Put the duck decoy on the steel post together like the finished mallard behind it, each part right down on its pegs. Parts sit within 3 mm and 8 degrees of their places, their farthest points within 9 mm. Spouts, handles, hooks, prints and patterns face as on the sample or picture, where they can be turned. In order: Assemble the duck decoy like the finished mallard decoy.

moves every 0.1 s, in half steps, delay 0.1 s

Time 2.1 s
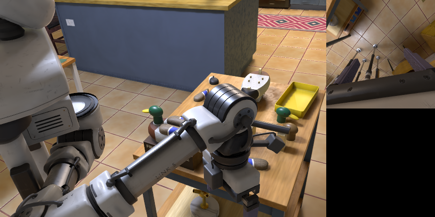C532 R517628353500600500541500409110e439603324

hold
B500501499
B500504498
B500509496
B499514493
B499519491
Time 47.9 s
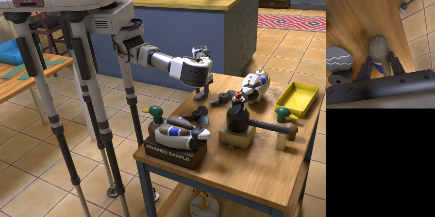C532 R526701590500600500429500571041e514626502

R510424498500540500500e497464494
R524420495500560500500
R537430494500574500500e499466501
R547442492501580501500e497470500
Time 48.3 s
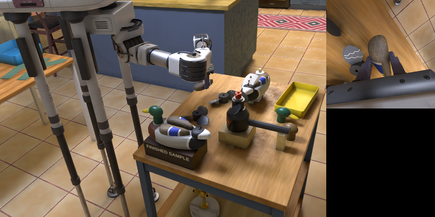C532 R530686589500600500462500592041e513619501

R549454492501580501500
R552462492500580500500
R554466491500580500500e504478507
R552472492500580500500e506476508
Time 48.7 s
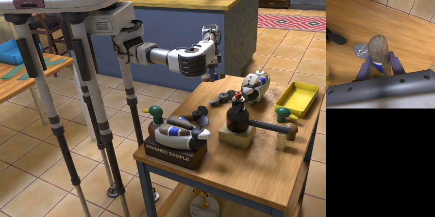C532 R540678588500600500512500599041e513616502

R551476491500580500500e506480508
R551478491500580500500e507484510
R554478491500580500500e507484510
R554480491500580500500e507482510
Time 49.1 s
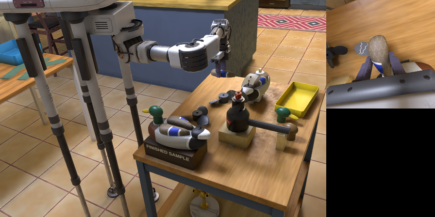C532 R552672586500600500570500572041e514611504

R554480491500580500500e507482510
R556480491500580500500e509482511
R558478489501580499500e510484515
R561480489500580500500e512484517
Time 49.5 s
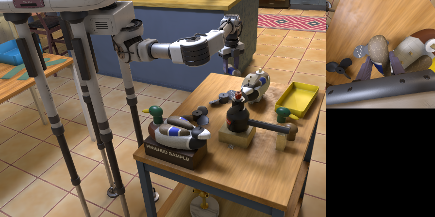C532 R562668584500600501596500529041e516608506

R565482490500578500500e517482525
R569490489500574500500e520486528
R568502488500568497500
R548526491500552497500
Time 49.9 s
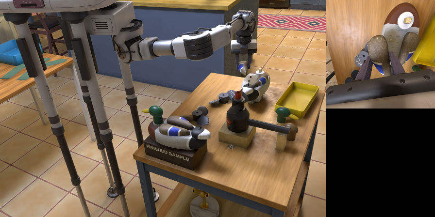C532 R578665581500600501595500468041e520605512

R523544497500536500500
R507544498500518500500
R501530499500506500500
hold
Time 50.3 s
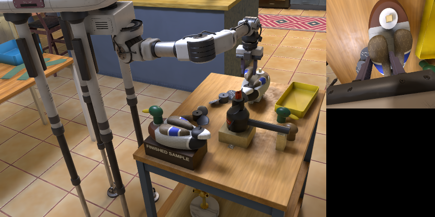C532 R581673581501600501588500453041e522609513

hold
hold
R501508501
R503514500e503502503
R501516501e501502501
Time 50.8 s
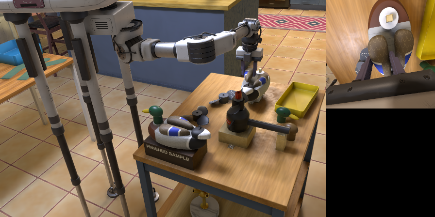C532 R581675581500600501588500453041e522610513

R501512501e503504503
R500514500e501504501
R500514500e503504503
R500516500
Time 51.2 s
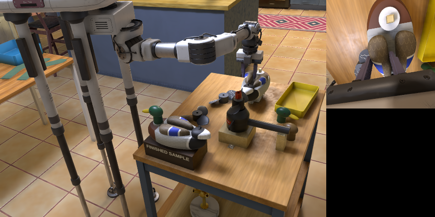C532 R581678581501600500588500453041e522610513

R500518500
R499520501
R499520501
R499526501
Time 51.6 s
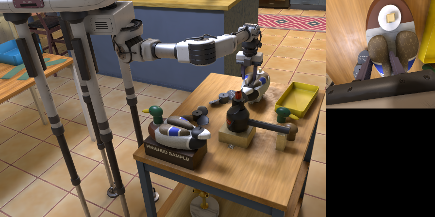C532 R581679581501600501588500453041e523612513

R499532501
R499534501
hold
hold
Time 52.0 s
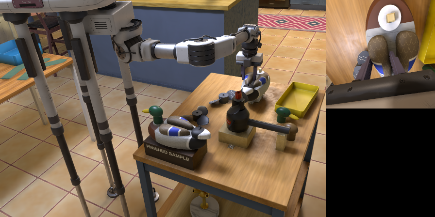C532 R581680581501600501588499453041e522612513

R499516501
R499504501497500503510
R499502501
hold
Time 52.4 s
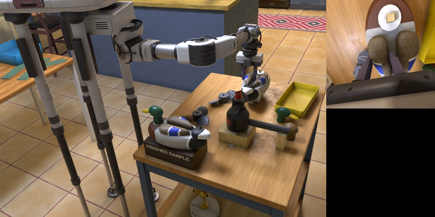C532 R581680581501600500588500453041e522612513

hold
hold
hold
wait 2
R500488500
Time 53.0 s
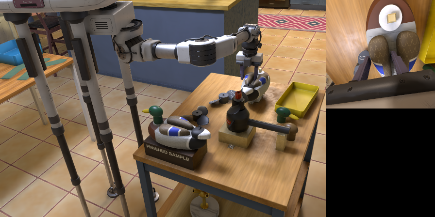C532 R581680581500600500588500453051e523612513

R501472499500502500500
R503444494501510499500e494466500
R507428484500520500503e487460493
R522436452500540500500e481466485
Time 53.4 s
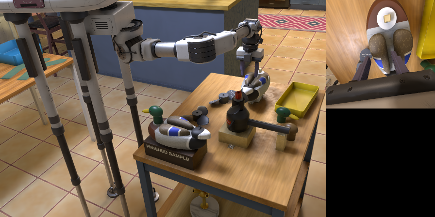C532 R582670579501600500585500447051e521607513

R535464420501560501500e477478478
R541490403501572501500e477490475
R538504409500576500500e483498480
R537510416499576499500e487502485
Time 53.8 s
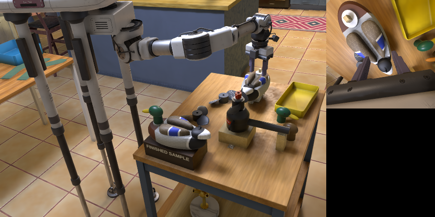C532 R589666562500600501550501414054e517604508

R535512420497576500500e490500490
R534512419499576501500e496506493
R534512419500576500500e496506493
R535516417500574500500e500508497
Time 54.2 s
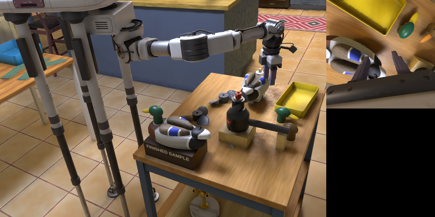C532 R597668545500600501497500400054e516605506

R537520416499574499500e503512500
R534534419499568499500e507520501
R531548427499560499500e510526504
R520556453500542500500
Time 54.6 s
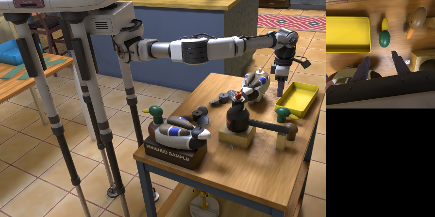C532 R604675528500600500450500414054e517609507

R510556479500526500500
R501544496
R500528500
R500512500499500499500
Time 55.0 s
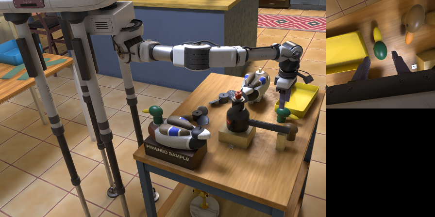C532 R605684526500600501440500420054e518614507

R500504500
hold
hold
R500514500500502500500
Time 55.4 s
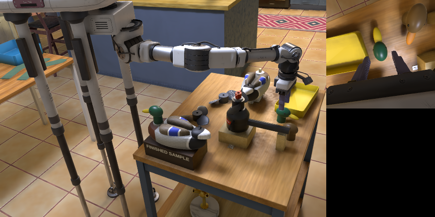C532 R605684525500600500440500420054e518614507

R501530499500506500500
R501542499
R500542500e503514503
R500538500500502500500
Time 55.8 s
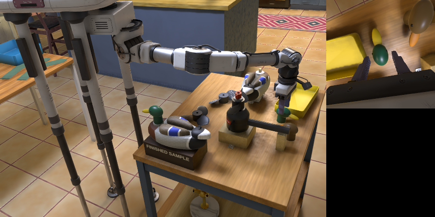C532 R605690525500600500438500422054e518617507

R500530500
R499524501
R500516500
hold
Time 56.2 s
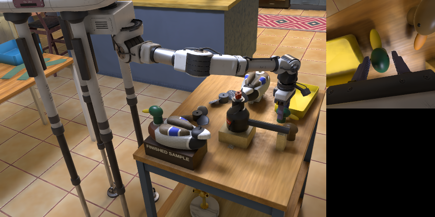C532 R605697525500600500437500422054e519620508

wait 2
R500500500500500500460
R500500500500500500460
R500500500500500500460
R500500500500500500460
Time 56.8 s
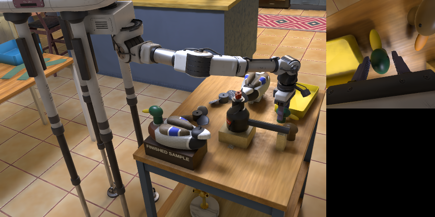C532 R605697525500600500437500422042e519621508

R500500500500500500490
R500500500500500500490
R500500500500500500490
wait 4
R500486500
R500470500500498500500
R500440506500488500500
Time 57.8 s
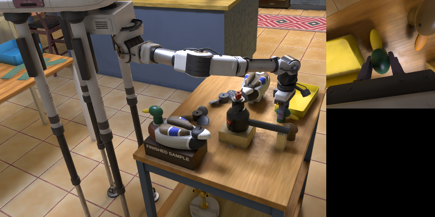C532 R605695525500600500437500422038e519619507

R499416513500476500500e496456499
R496400538500460500500e499448504
R493400565501444501500e500448511
R492414592501432501500e510458521
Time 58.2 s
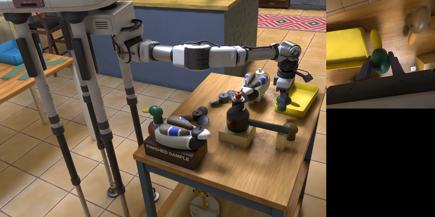C532 R605681529500600500451500413038e518612507

R490430605500424500500e516466527
R489446612500420500500e517472531
R488454611500420500500e522480535
R489458612503422500500e525488538
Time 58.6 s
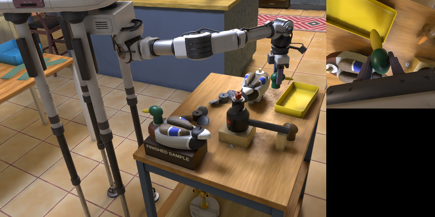C532 R602664552501600500509500400038e522603514

R489458615503422500500e529490545
R489460618500422500500e529484553
R486464620499426499500e531488557
R488478616500436500500e529496559
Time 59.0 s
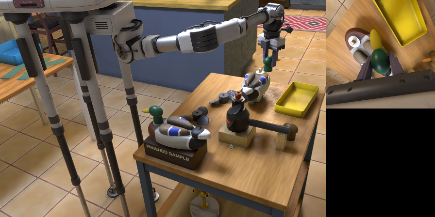C532 R600655576501600501561500421038e528601525

R489502601501448499500e528506552
R493530565501466499500
R496550530500480500500
R499546507
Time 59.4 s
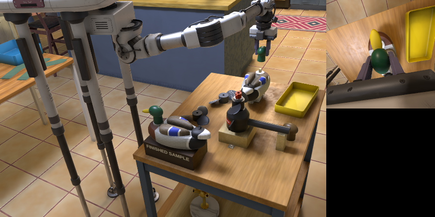C532 R598657594501600501584500445038e532604532

R500532500500496500500
hold
hold
R501500499
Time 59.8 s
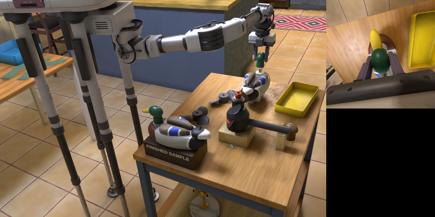C532 R598663595501600501585500448038e533606532

hold
hold
hold
R500506500
R501514501499502499500
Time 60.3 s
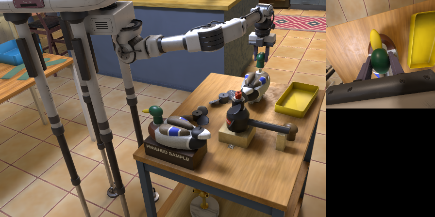C532 R598664594501600501585500448038e533607532

R501516501
R501514501
R499516501e499500499
R499518501
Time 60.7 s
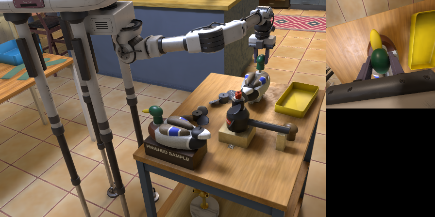C532 R598667595501600501585499447038e533608532

R499520499
R500524500
R500528500
R499530501
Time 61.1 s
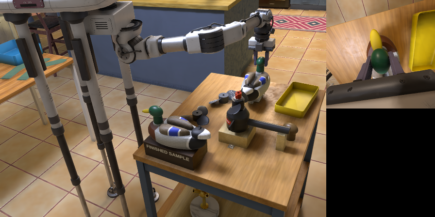C532 R598670595502600500585499447038e533609532

R499530501
R497530500
R497532500
hold
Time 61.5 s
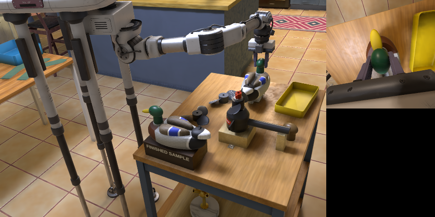C532 R598671595503600501585498447038e533610532

hold
R497516500
R497504500501500504516
R497502500
R497502500501500501500
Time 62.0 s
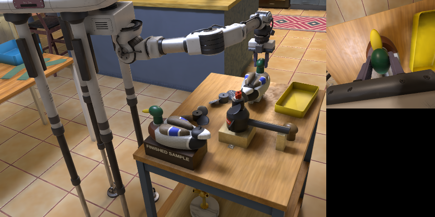C532 R598671595502600501585499447041e533610531

hold
hold
hold
hold
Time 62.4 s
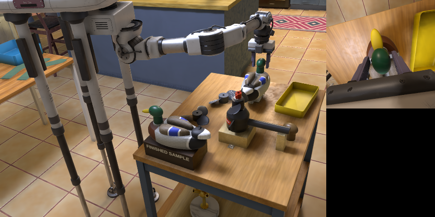C532 R598671595502600501585499447054e533610531

hold
R500488500
R500472500e499482501
R500450500e496470501
R500432500500500500526e496460507
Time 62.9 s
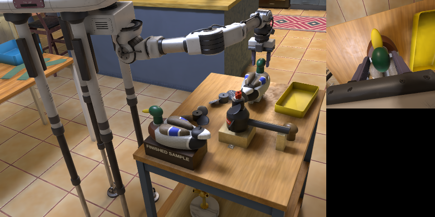C532 R598667594502600501585499447054e533607531

R499416499
R499408499
R499418499
R500436500
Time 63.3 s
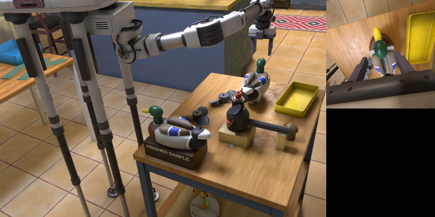C532 R598650594502600501585499447079e531599533

R500456500e497476509
R500472500e497482506
R500486500e499490504
hold
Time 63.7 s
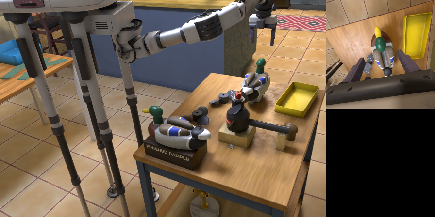C532 R598641594502600501585499447080e531595534

hold
R500500500
hold
hold
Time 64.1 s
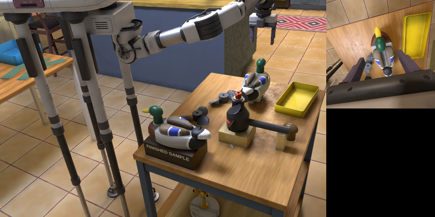C532 R598641594502600501585499447080e531595534

hold
hold
hold
hold
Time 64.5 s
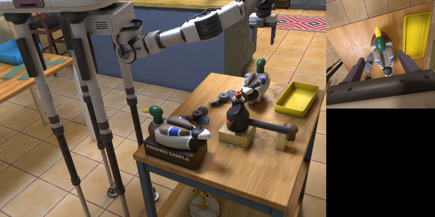C532 R598641594502600501585499447080e531595534

done
